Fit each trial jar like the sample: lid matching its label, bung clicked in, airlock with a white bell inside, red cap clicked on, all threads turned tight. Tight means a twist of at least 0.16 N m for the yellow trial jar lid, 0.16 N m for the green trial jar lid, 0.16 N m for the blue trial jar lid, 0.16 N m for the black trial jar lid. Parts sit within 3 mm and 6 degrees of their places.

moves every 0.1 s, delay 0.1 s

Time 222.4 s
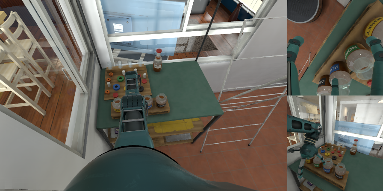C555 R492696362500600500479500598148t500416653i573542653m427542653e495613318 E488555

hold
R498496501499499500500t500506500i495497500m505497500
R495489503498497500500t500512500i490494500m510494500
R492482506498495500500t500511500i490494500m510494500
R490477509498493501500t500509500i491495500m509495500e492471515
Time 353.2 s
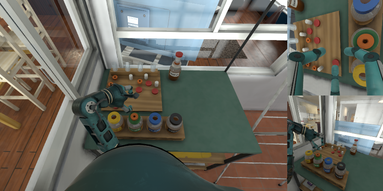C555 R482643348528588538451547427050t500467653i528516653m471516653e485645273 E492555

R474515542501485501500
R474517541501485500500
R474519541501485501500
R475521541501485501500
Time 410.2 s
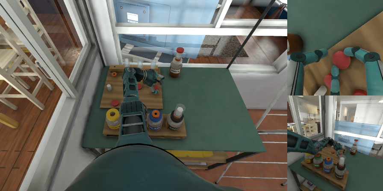C555 R526674393545588517418548469045t500472651i528516652m472516652e494619314 E492555

R501469491500501499500
R502462483500503499500
R503459475500504500500
R504458470500504500500
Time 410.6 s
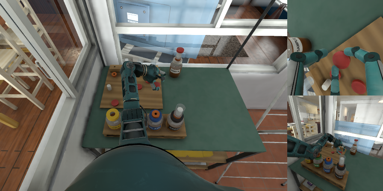C555 R527658386546587516417549472045t500472651i528516652m472516652e495626307 E492555

R505460467499504500500
R505463465499504500500
R505465463499504499500
R506465461499504499500
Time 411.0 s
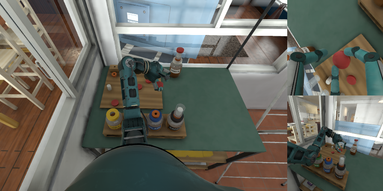C555 R529641371547587514416549476045t500472651i528516652m472516652e495632302 E492555

R506467461499504500500
R506469459500504500500
R507471458499504499500
R507473457499505499500
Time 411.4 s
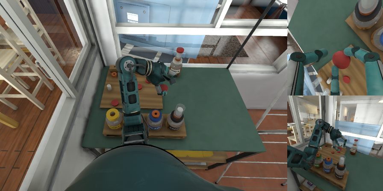C555 R532627353548587512415549481045t500472651i528516652m472516652e496634298 E492555

R507475456499505500500
R508477455499504500500
R509481455499504500500
R509489464
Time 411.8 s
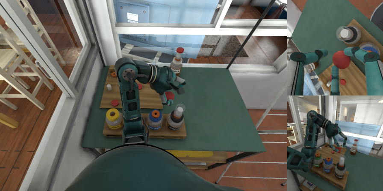C555 R535618333548587509414549485045t500472651i528516652m472516652e496635297 E492555

R508496476499502499500
R505499488
hold
hold
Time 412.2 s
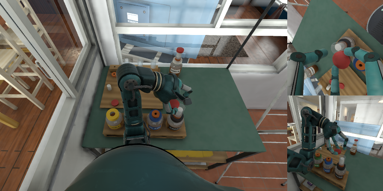C555 R537617326548587508414549486045t500472651i528516652m472516652e497636295 E492555

hold
hold
hold
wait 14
R512502500
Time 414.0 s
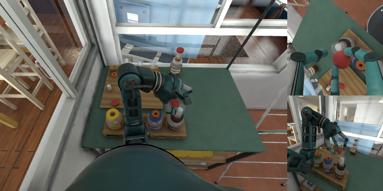C555 R537617326549587507414549486045t500472651i528516652m472516652e497636295 E492555

R523504501
R522506501
R514508500
R506510500
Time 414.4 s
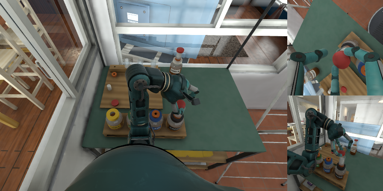C555 R545619327548587507414549487045t500472651i528516652m472516652e502638293 E492555

R501510500
R500509500
R500508500
R500505500
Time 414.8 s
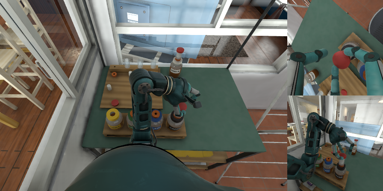C555 R546623327549587507414549486045t500472651i528516652m472516652e503640289 E492555

R500502500
hold
hold
hold
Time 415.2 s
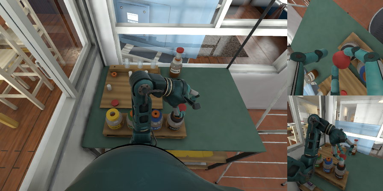C555 R546624327549587507414549486045t500472651i528516652m472516652e503641289 E492555

hold
R500500500i493496498m507496498
R500501500t500498501i496497499m505497499
Rt500494502i501500500m499500500
Rt500491501i504502500m496502500
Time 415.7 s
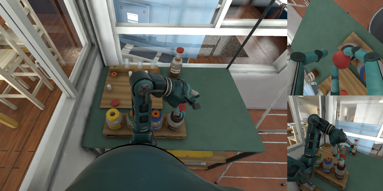C555 R546624327549587507414549487046t500471651i528516652m472516652e503641289 E492555

Rt500493501i504502500
Ri504502500m497502500
Ri502501500
R500498500t500499500
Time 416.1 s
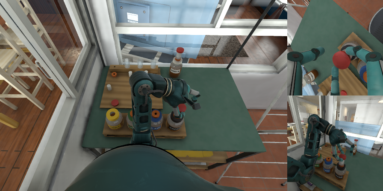C555 R546624327549587507414549486057t500464652i532519652m468518652e503641289 E492555

R500492500
R500487500i499500500
R500490500
hold
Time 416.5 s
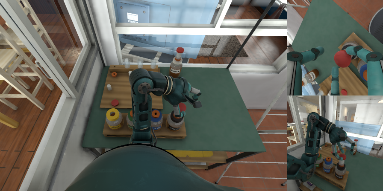C555 R546621327549587508414549487058t500463652i533519652m468519652e503639292 E492555

hold
hold
Rt500505500i496497500m504498500
R499501500t500511500i491495500m509495500
Rt500512500i490494500m510494500
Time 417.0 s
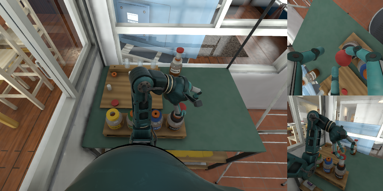C555 R546620327549587507414549487050t500467652i529517652m471517652e503639292 E492555

R499501500t500512500i490494500m510494500
R499501499t500505500i496498500m505497500
R499501499t500504500i496498500m504498500
R499501500m501499500
